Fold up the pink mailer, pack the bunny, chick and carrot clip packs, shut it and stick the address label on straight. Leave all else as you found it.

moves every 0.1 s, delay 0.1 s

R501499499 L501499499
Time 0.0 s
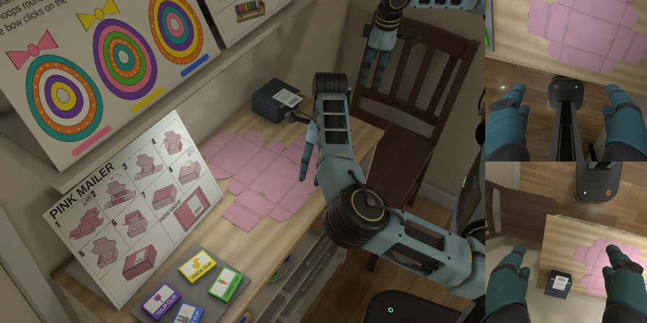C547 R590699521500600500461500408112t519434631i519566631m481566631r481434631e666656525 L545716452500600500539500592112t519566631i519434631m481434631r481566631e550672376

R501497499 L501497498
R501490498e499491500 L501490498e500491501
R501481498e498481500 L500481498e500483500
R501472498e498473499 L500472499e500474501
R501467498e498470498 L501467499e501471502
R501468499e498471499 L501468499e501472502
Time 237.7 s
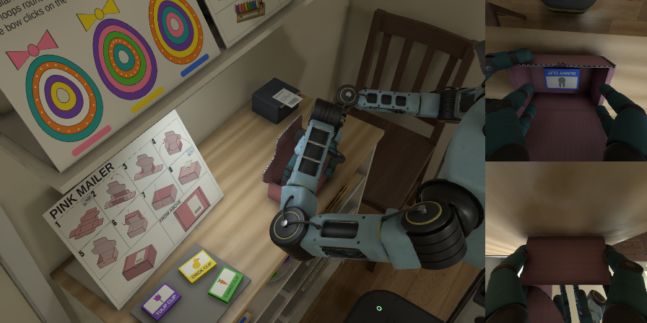C547 R549760488454557432583500444102t519441632i519559632m481559632r481439632e650726512 L539743470484598512444501417095t519555631i519445631m481445631r481555632e528711393

L469492441497500497500
L466498440497500497500
L464500442497501497500
L460501444497502497500
L455502449497503497500
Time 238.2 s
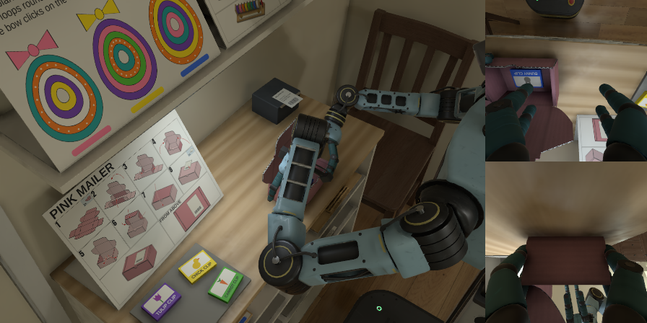C547 R549760488454557432583500444102t519441632i519559632m481559632r481439632e650726512 L527738447487599510444501417095t519555631i519445631m481445631r481555632e522709370

L450503454497504498500
Rt499533503r501536503 L446504459497506498500
L444504461497507498500
L443504462498507499500
L443503463498507499500
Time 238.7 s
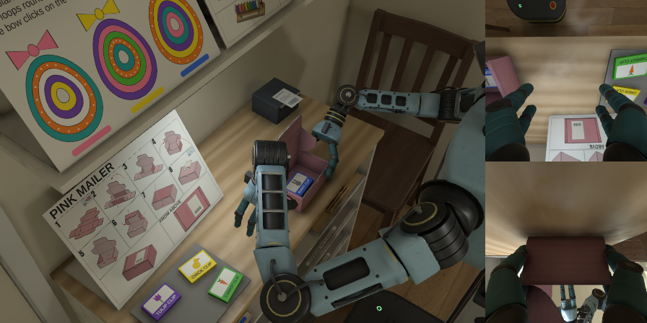C547 R549760488454557433583500444102t519441632i519559632m481559632r481439632e650726512 L506740428491599507438500422095t519555631i519445631m481445631r481555632e521703350

L443503464499507499500
L443503464498507499500
L443504464498507499500
L446504465498506499500
L462503476499504500500
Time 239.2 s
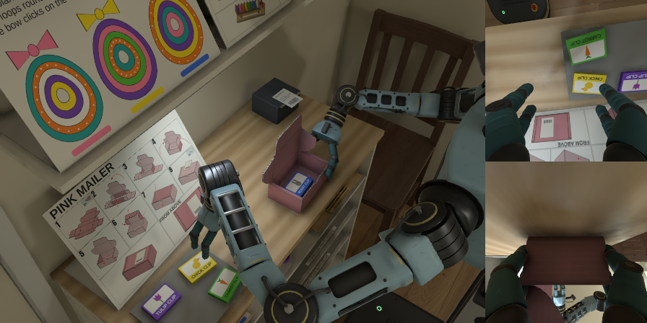C547 R549760488454558433583500444102t519441632i519559632m481559632r481439632e650726512 L481741413495600506430501429095t519555631i519445631m481445631r481555632e522698344

L480501487
hold
hold
hold
hold
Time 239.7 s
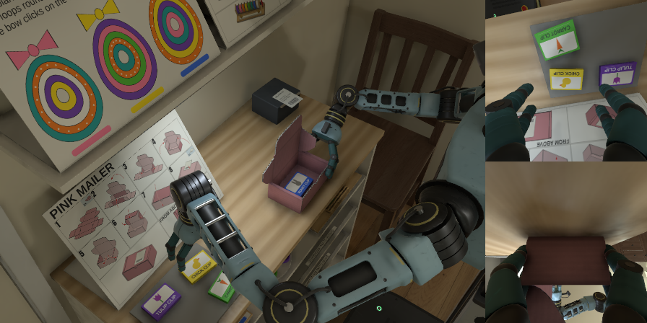C547 R549760488454558433583500444102t519441632i519559632m481559632r481439632e650726512 L471742407495600505427500431095t519555631i519445631m481445631r481555632e521697344

hold
L502500501
hold
hold
L501500501
hold
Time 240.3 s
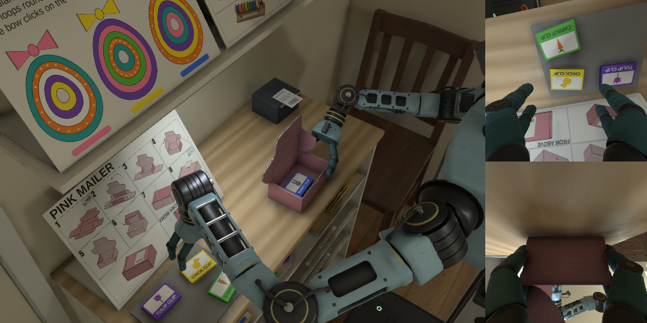C547 R549760488454558433583500444102t519441632i519559632m481559632r481439632e650726512 L472742407495600505427500431095t519555631i519445631m481445631r481555632e521697344

hold
Ri500447498m500456501r500535503
L500501500
L500511499
L500523499
L500532499
L499535499
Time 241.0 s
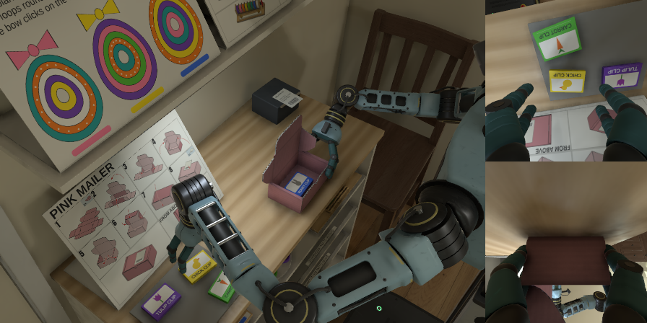C547 R549760488454558433583500444102t519441632i519559633m481559632r481439632e650726512 L472747407495600505427500431095t519555631i519445631m481445631r481555632e522698344

L500536499
L500535500
L501528500
L500519500
L501510499
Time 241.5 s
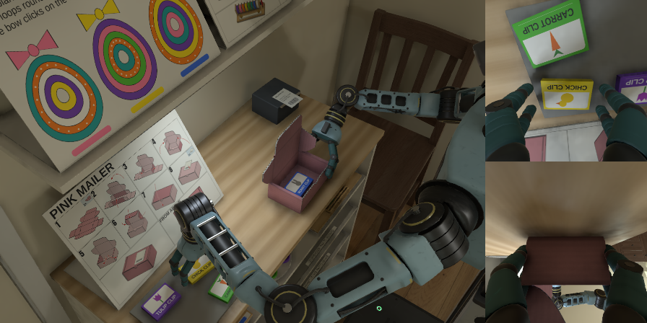C547 R549760488454558433583500444102t519441632i519559633m481559632r481439632e650726512 L471761407495600505427500431095t519555631i519445631m481445631r481555632e523702345

L501505500
L501502500
hold
hold
Lt500494500i500505500m500505500r500495500
Lt500488500i500511500m500511500r500489500
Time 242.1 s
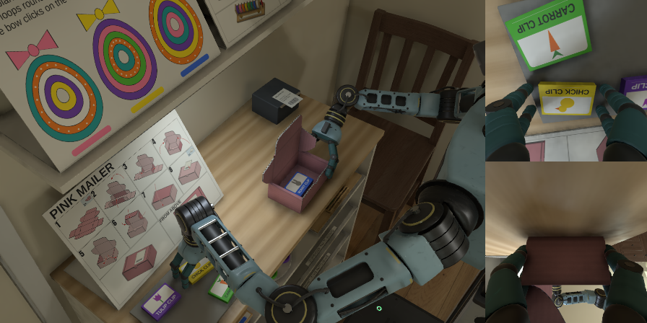C547 R549760488454558433583500444102t519441632i519559633m481559632r481439632e650726512 L471763407495600505427500431095t519555631i519445631m481445631r481555632e523703345

L500499500t500488500i500511500m500511500
Lt500489500i500511500m500511500r500490500
Lt500499500i500501500m500501500r500501500
Lt500496500i500506500m500506500r500494500
Lt500491500i500514500m500514500r500487500
Lt500488500i500518500m500518500r500482500
L501499500
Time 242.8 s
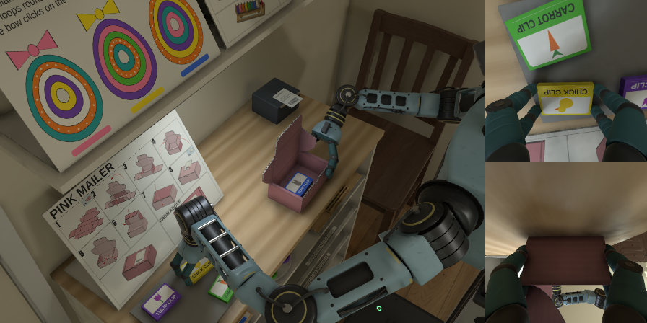C547 R549760488454558433583500444102t519441632i519559633m481559632r481439632e650726512 L471763407495600505427500431074t519544631i519454631m481455631r481545632e523703345

L501494500
L501487500
L500473499
L500465499
L501470500
Rt499534503r500534504 L501483500
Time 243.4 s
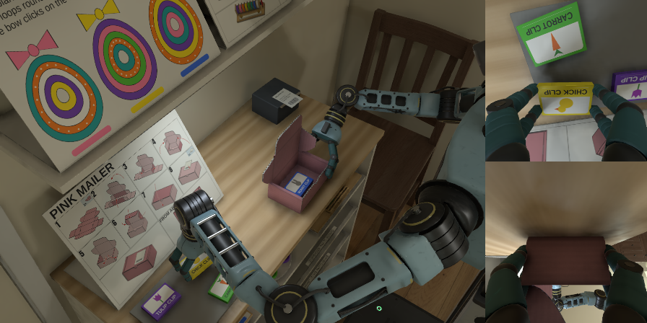C547 R549760488454558433583500444102t519441632i519559633m481559632r481439632e650726512 L471756407495600505427500431074t519544631i519454631m481455631r481545632e523701344

hold
hold
hold
hold
L519494510501498501500
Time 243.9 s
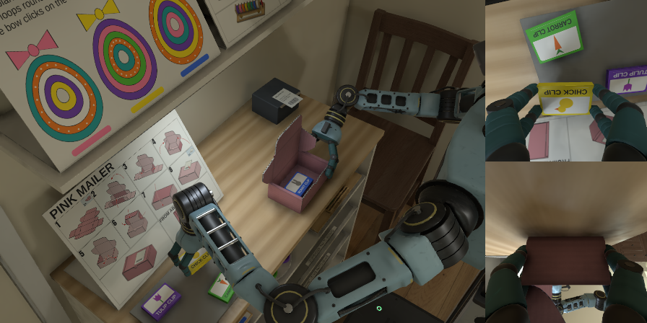C547 R549760488454558433583500444102t519441632i519559633m481559632r481439632e650726512 L471752407495600505427500431074t519544631i519454631m481455631r481545632e522700344

L537488521501495501500
L552483529501493502500
L557481532501492501500
L558481532502492501500
L558482532502492501500
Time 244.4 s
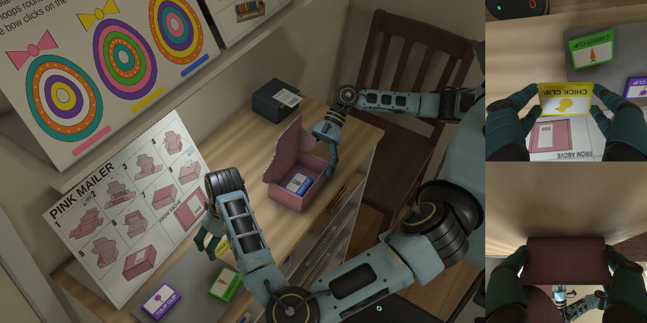C547 R549760488454558433583500444102t519441632i519559633m481559632r481439632e650726512 L488746416492600506433499426074t519544631i519454631m481455631r481545632e523700343

L558484532502492501500
L558486533502492501500
L555490536502493501500
L552494541502495501500
L546498547502497501500
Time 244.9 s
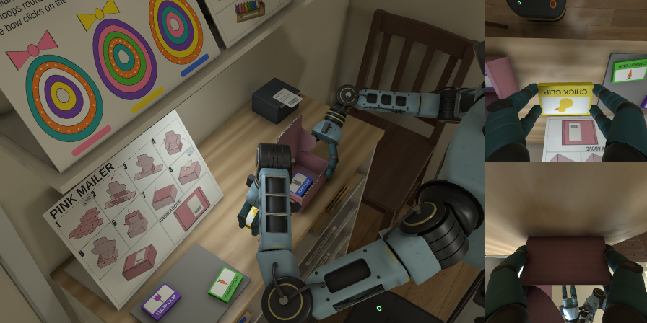C547 R549760488454558433583500444102t519441632i519559633m481559632r481439632e650726512 L511740430489599508442500418074t519544631i519454631m481455631r481545632e522704350

L542499552501498501500
L538499555501499501500
L536499557501500501500
L535501557502500501500
L533504557
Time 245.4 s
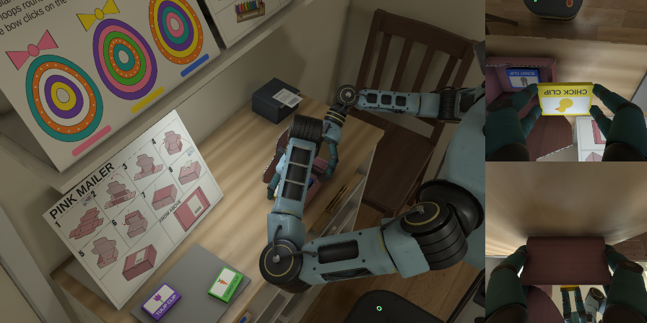C547 R549760488454558433583500444102t519441632i519559633m481559632r481439632e650726512 L528740452487599508444499417074t519544631i519454631m481455631r481545632e522710374

L529515553
L524529547
L515545534500501498500
L508553521499501496500
L502545509
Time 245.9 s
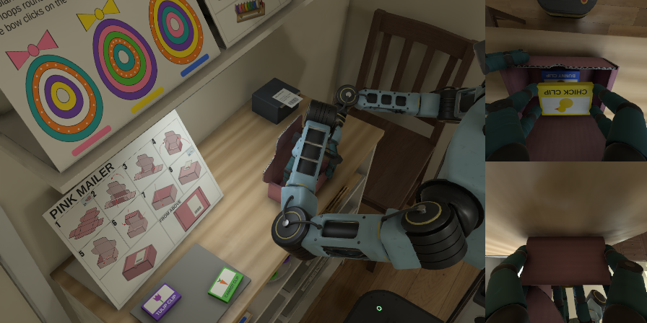C547 R549760488454557432583500444102t519441632i519558633m481559632r481439632e650726512 L539751473487599508444499417074t519544631i519454631m481455631r481545632e529712395

L500529502500500498500
L499514499
Rt500535503i500446498m500457502 L499506499t500492500i500513500m500513500r500488500
Lt500497500i500504500m500504500r500496500
Lt500501500i500499500m500499500r500501500
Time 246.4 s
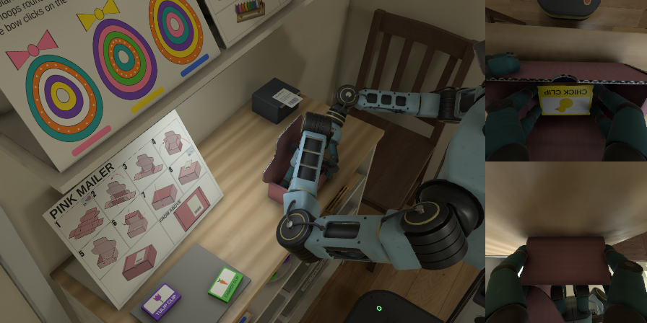C547 R549760488454557432583500444102t519441632i519558633m481559632r481439632e650726512 L539761474490599507444500417074t519544631i519454631m481455631r481545632e532716395

Lt500503500i500497500m500497500r500503500
L500500499t500505500i500495500m500495500r500505500
Lt500509500i500493500m500492500r500509500
Lt500507500i500496500m500495500r500506500
L500500499
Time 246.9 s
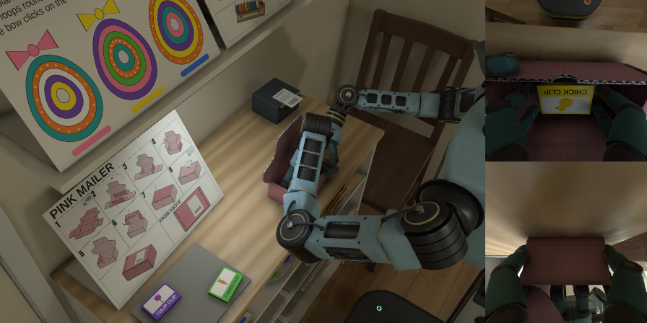C547 R549760488454557432583500444102t519441632i519558633m481559632r481439632e650726512 L539761474490599507444500417089t519552631i519447631m481448631r481552632e532716395

Lr500500499
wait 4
L499500498
hold
hold
hold
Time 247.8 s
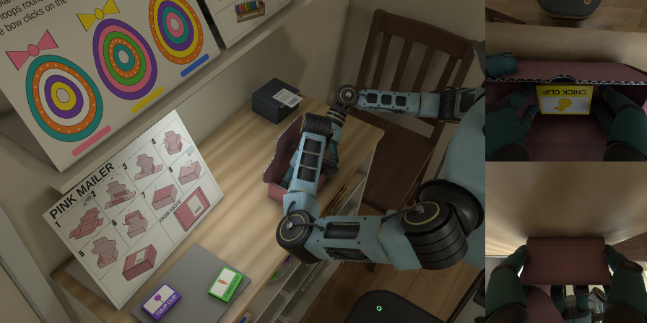C547 R549760488454557432583500444102t519441632i519558633m481559632r481439632e650726512 L539761474490599507444500417091t519554631i519447631m481447631r481553631e532716395

hold
L500492499500500501500
L500482499501500502500
L502467498503500504500
L503457495504500505500t500502500i500498500m500498500r500502500
L500451485503500505500
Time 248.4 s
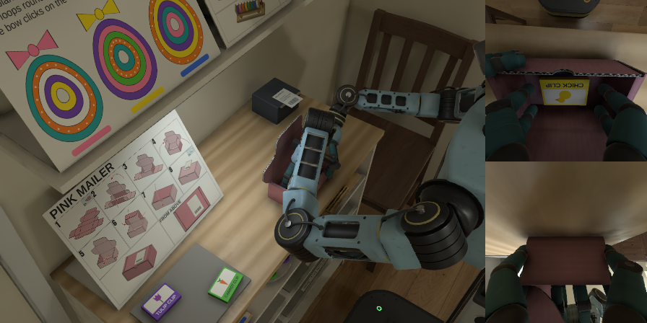C547 R549760488454557432583500444102t519441632i519558633m481559632r481439632e650726512 L539754474487599509444500417092t519554631i519446631m481447631r481553631e531715395

L495453473t500501500r500502500
L486465460
L477480450499500499500
L471492444498500497500
L468498442497500497500
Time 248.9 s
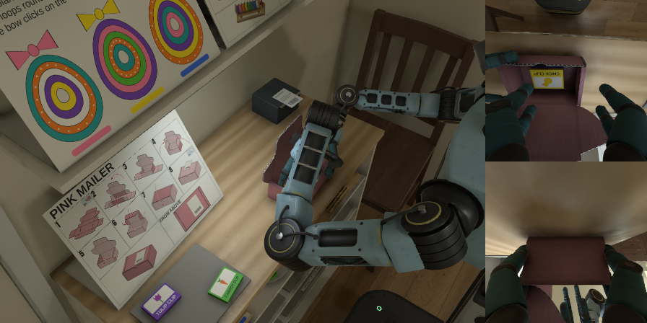C547 R549760488454557432583500444102t519441632i519558633m481559632r481439632e650726512 L535739460484598512444501417095t519556631i519445631m481445631r481555631e525711387

L467500442497499497500
L467501442497499497500
L466502443497498497500
L464503444497498497500
L462504446497497497500
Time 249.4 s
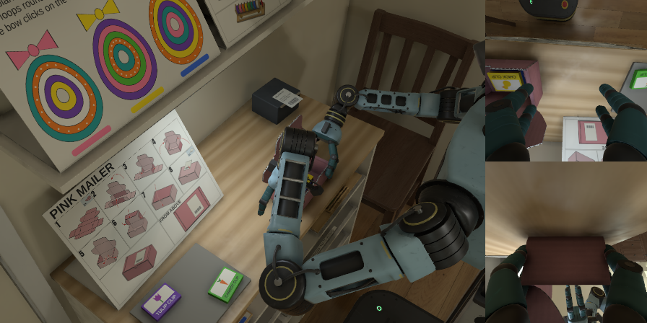C547 R549760488454557432583500444102t519441632i519558633m481559632r481439632e650726512 L521739436488599509445501417095t519556631i519445631m481445631r481555631e522708361

L461504447498497498500
L461504447498496498500
L461504447498496498500
L462504448498496498500
L462504448498496498500
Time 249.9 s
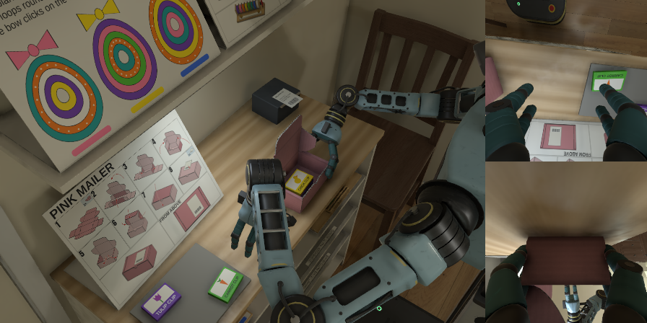C547 R549760488454558433583500444102t519441632i519558633m481559632r481439632e650726512 L504741414492599506449501414095t519556631i519445631m481445631r481555631e525700339

L462503448498496498500
L463503451498496499500
L474502465
L487501481
hold
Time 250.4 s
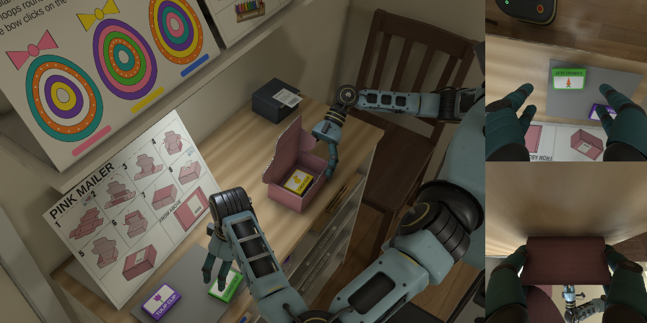C547 R549760488454558433583500444102t519441632i519558633m481559632r481439632e650726512 L489742395494600504453501412095t519556631i519445631m481445631r481555631e530690326

hold
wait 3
L501500501
L501500502
Rt500536503m500458502
hold
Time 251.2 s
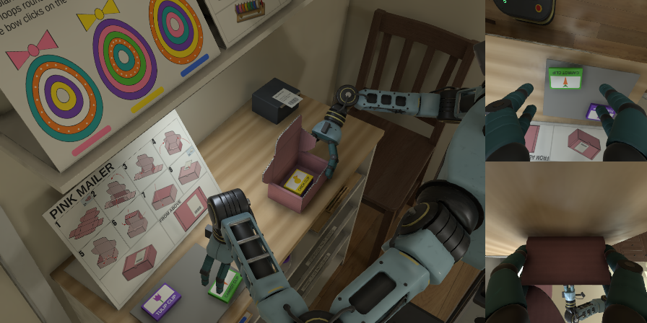C547 R549760488454558433583500444102t519441632i519558633m481559632r481439632e650726512 L489742394493600503453500412095t519556631i519445631m481445631r481555631e530689326

hold
L501512500
L501524500
L502534500
L502535499
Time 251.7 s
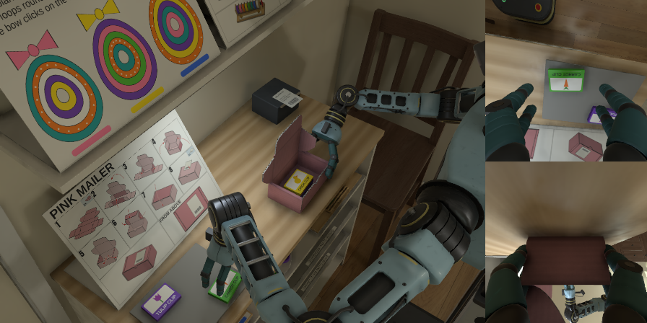C547 R549760488454558433583500444102t519441632i519558633m481559632r481439632e650726512 L489747395494600503453500412095t519556631i519445631m481445631r481555631e530690326

L501536499
L501534500
L501528500
L501519500500499500500e499503502
L501510500e499501501
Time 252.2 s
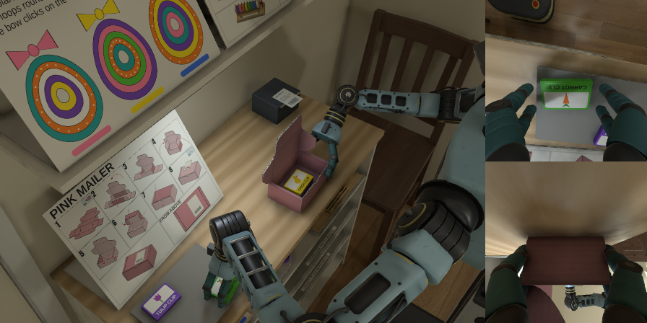C547 R549760488454558433583500444102t519441632i519558633m481559632r481439632e650726512 L489761395494600503453500412095t519556631i519445631m481445631r481555631e530695327

L500504500
hold
L501501500
Lt500494500i500506500m500505500r500494500
Lt500488500i500512500m500511500r500488500
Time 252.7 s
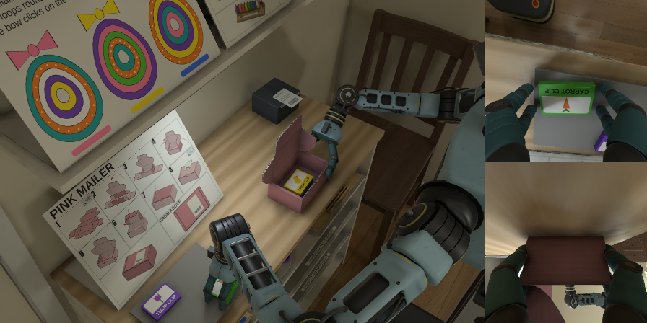C547 R549760488454558433583500444102t519441632i519558633m481559632r481439632e650726512 L489763395494600503454500411094t519555631i519445631m481445631r481555631e530695328

Lt500488500i500512500m500511500r500488500
Lt500488500i500512500m500511500r500488500
Lt500499500i500501500m500501500r500498500
Lt500496500i500508500m500507500r500492500
Lt500491500i500515500m500514500r500485500
Lt500488500i500519500m500518500r500482500
L500498500
L501494500
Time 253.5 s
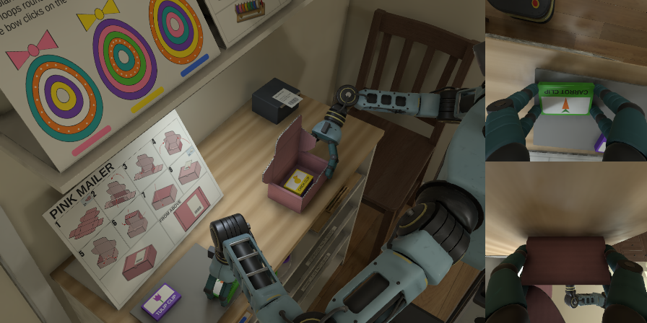C547 R549760488454558433583500444102t519441632i519558633m481559632r481439632e650726512 L489763395494600503454500411074t519545631i519455631m481454631r481545631e530695328

L501486500
L501474500i500518499r500483499
L501465500
L500470500
hold
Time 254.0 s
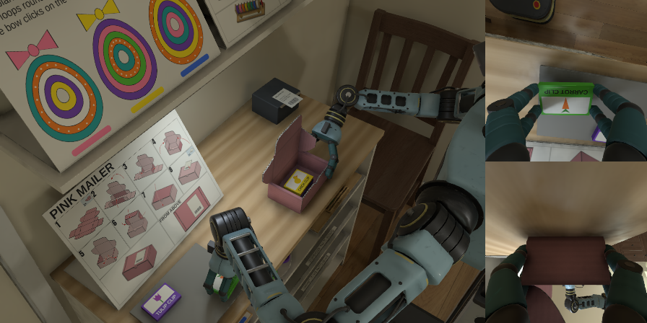C547 R549760488454558433583500444102t519441632i519558633m481559632r481439632e650726512 L489756395494600503454500411074t519545631i519455631m481454631r481544631e530692327

hold
hold
hold
L513492517501502501500
L526485535501504502500
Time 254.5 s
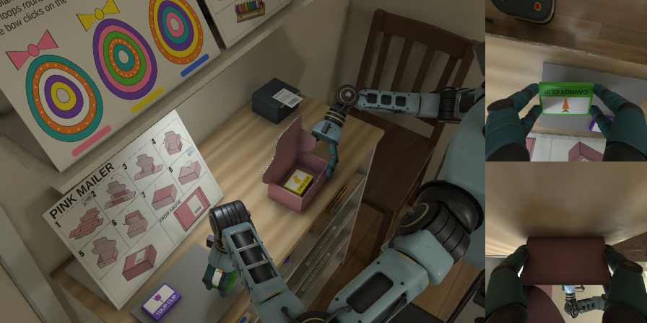C547 R549760488454558433583500444102t519441632i519558633m481559632r481439632e650726512 L489752395494600503454500411074t519545631i519455631m481454631r481544631e530691326

L536480550501505502500
L539479553501505502500
L539480554502505502500
L540481553502505503500
L540484555502505503500
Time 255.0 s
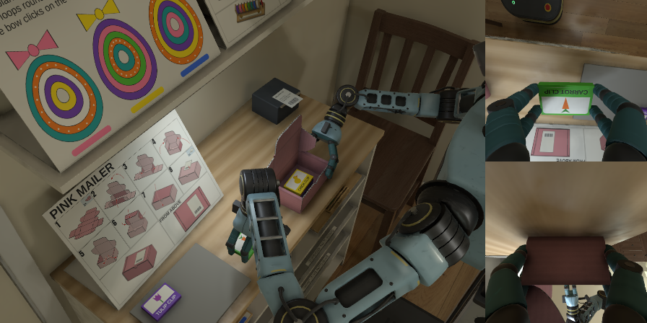C547 R549760488454558433583500444102t519441632i519558633m481559632r481439632e650726512 L504744415491599506448500414074t519545631i519455631m481454631r481544631e526699336

L540488556502504502500
L539494557502503502500
L538497558
L537499558
Rt499536502i501445497m501459501 L536499559502501501500
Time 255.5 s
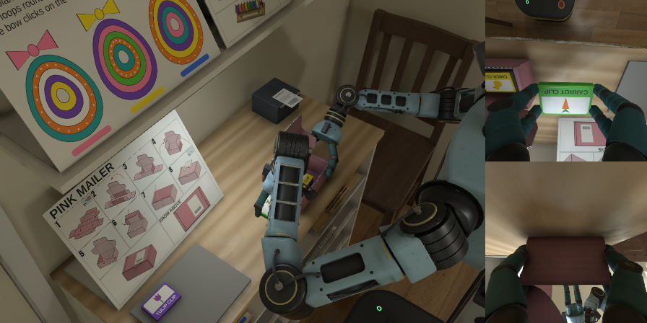C547 R549760488454558433583500444102t519441632i519558633m481559632r481439632e650726512 L520740439488599508444500417074t519545631i519455631m481454631r481544631e522708359

L536500559
L535502559502500502500
L533510557
L529520554501500500500
L520537542500500498500
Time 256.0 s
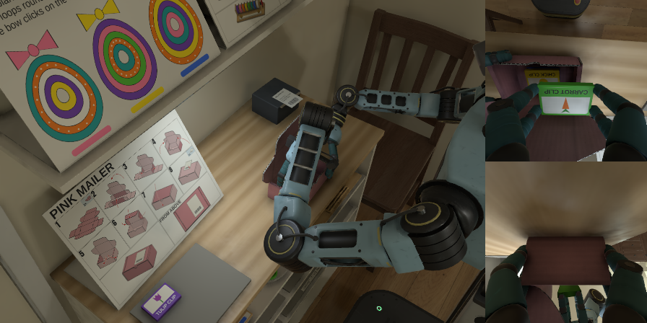C547 R549760488454557433583500444101t519441632i519558633m481559632r481439632e650726512 L535742464486599508444499417074t519545631i519455631m481454631r481544631e525711386

L512548529499500496500
L504543515
L501529505
L499514500
L499507498t500492500i500513500m500513500r500487500
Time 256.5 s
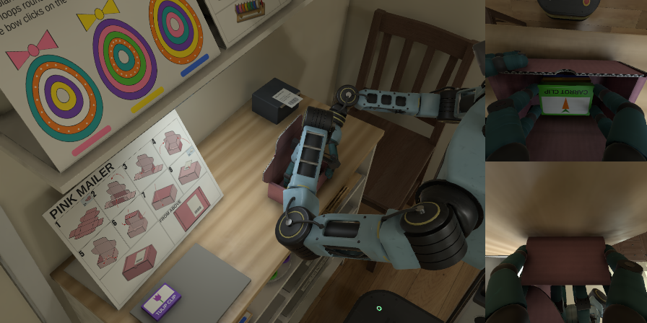C547 R549760488454557433583500444101t519441632i519558633m481559632r481439632e650726512 L540757474490599507444500417074t519545631i519455631m481454631r481544631e532715396

Lt500497500i500504500m500504500r500496500
L500501499t500501500i500499500m500499500r500501500
Lt500503500i500497500m500497500r500503500
Lt500505500i500496500m500496500r500505500
Lt500508500i500492500m500492500r500508500
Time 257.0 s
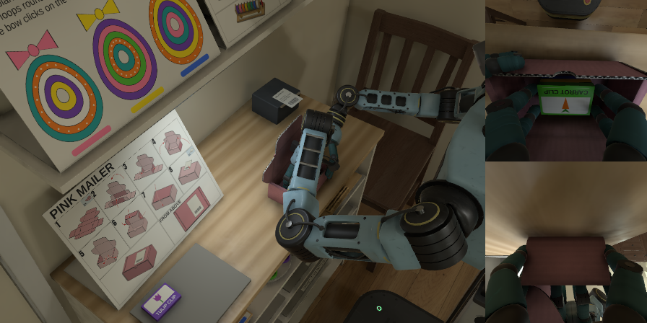C547 R549760488454558433583501444101t519441632i519558633m481559632r481439632e650726512 L539758474490599507444500417079t519547631i519452631m481452631r481547631e532715396

Lt500506500i500495500m500495500
Lt500503500r500504500
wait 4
L499500498
hold
hold
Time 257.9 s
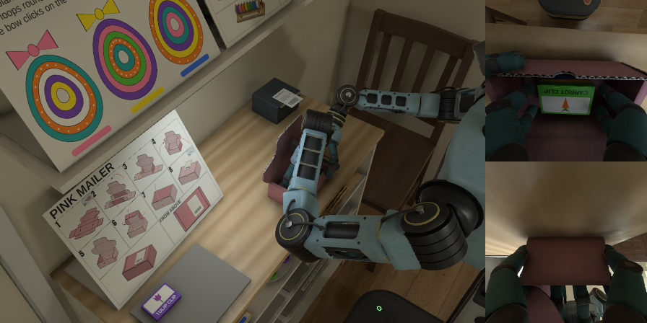C547 R549760488453557433583501444101t519441632i519558633m481559632r481439632e650726512 L539758474490599507444500417091t519554631i519447631m481446631r481554631e532715395

hold
hold
L500492499
L501483499501500502500
L502473498502500504500
L502467495503500505500t500496500i500504500m500504500r500496500
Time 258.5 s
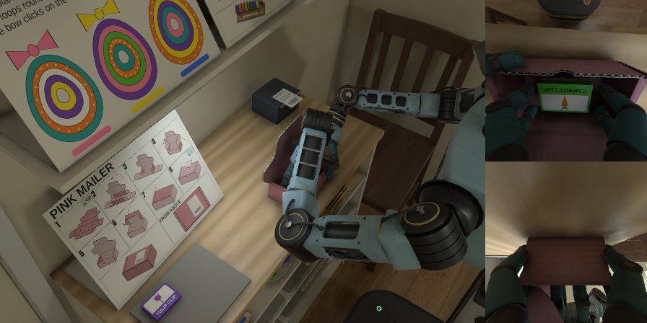C547 R549760488454557433583501444101t519441632i519558633m481559632r481439632e650726512 L539756474489599508444500417091t519554631i519447631m481446631r481554631e531715395

L500466488502500503500
L496469480500500499500t500495500i500504500r500496500
L490475473500501495500t500495500i500505500m500504500r500496500
L485482469502501492500t500495500m500504500r500496500
L480492467506501489500t500495500i500505500m500504500r500495500
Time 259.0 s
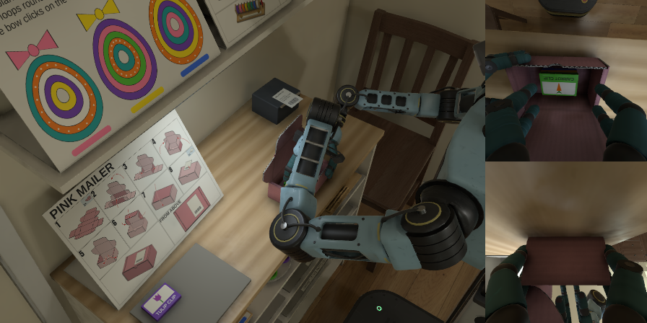C547 R549760488453557433583501444101t519441632i519558633m481559632r481439632e650726512 L539743469487599510444501417081t519548631i519451631m481450631r481549631e528712392

L476499465509501487500t500495500i500510500m500509500r500490500
L474504465511501486500t500495500i500505500m500510500r500495500
L473505465511502486500t500495500i500509500m500509500r500491500
L473505465511502486500t500495500i500505500m500504500r500495500
L474505466511502487500t500490500i500510500m500505500r500490500
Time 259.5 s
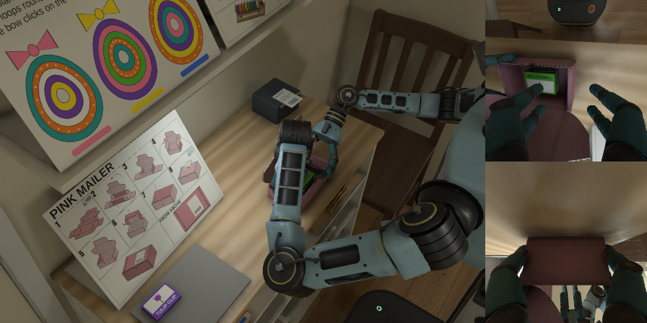C547 R549760488453557433583501444101t519441632i519558633m481559632r481439632e650726512 L529742455505597523444522420064t519540631i519460631m481461631r481541631e524714370

L472505468510501488500t500495500i500505500m500505500r500495500
L470504473508500489500t500491500i500505500m500510500r500490500
L466502481504500491500t500495500i500505500m500505500r500495500
L464500491500500493500t500495500i500505500m500505500r500495500
L464499504497500494500t500499500i500502500m500502500r500499500
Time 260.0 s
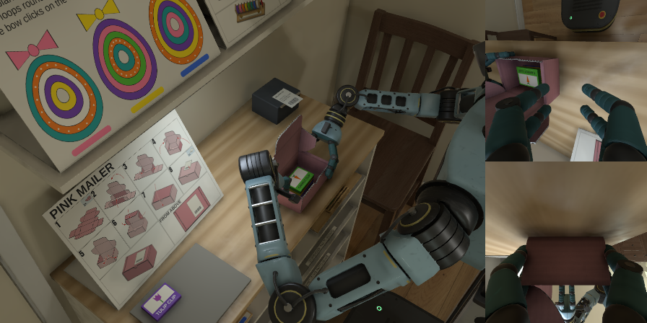C547 R549760488454558433583501444101t519441632i519558633m481559632r481439632e650726512 L517743443522591535449542425044t519529631i519469631m481470632r481529631e526713353

L470498516496500495500t500492498i500512497m500514497r500486497
L487499526t500499500i500502499m500503499r500498499
L505500529t500491498i500515496m500515496r500485496
L519501517t500502501i500497501m500497501r500504501
L526501501501500502500
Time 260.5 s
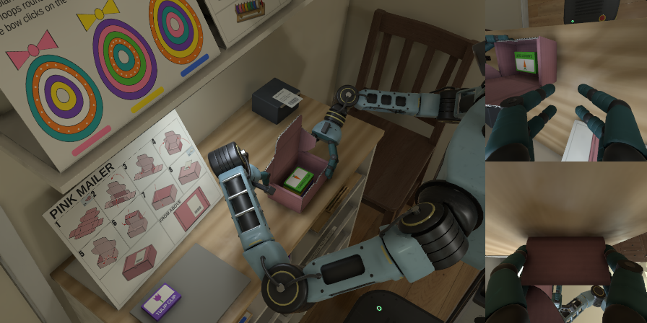C547 R549760488454558433583501444101t519441632i519558633m481559632r481439632e650726512 L508743449529590532451542424029t519523630i519478630m481479630r481521630e523711364

L528501489502500502500
L529501485502500502500i500497501m500496501
L530499491502500503500m500497500
L531498498502500503500m500497500
L529497508502500503500m500497500
